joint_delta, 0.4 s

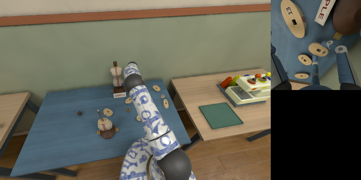R joints -19 70 -30 56 32 61 -4, 675 59 45, 1 0 -100, 100 -10 1, 96, tips 0 -111 127, 26 12 149, -26 12 149. Torso joints 541. Base. Camera 17 139 803, 65 -10 -76, -15 -99 0

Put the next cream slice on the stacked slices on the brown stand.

R399347434718517482612485t500500500i489499497m511498497 B500500500
